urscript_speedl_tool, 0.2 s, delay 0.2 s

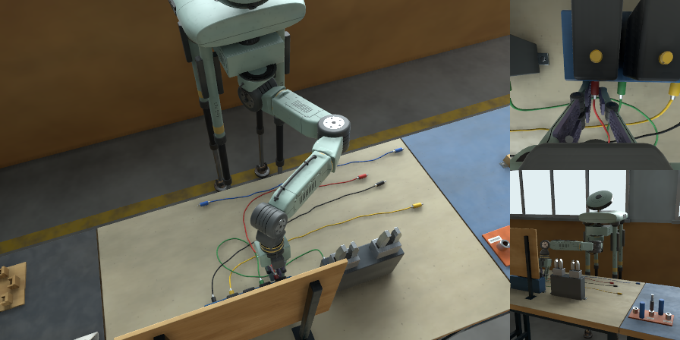R 13 1035 394, 6 98 -17, -95 0 -33, 13. Base. Camera 1099, -4 80 59, 100 4 0

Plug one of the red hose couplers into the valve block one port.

speedl(in_tool([0.019, -0.003, 0.002, 0.00, 0.00, 0.00]), a=5)
rq_move(255)
set_base([-0.002, 0.000, 0.00])
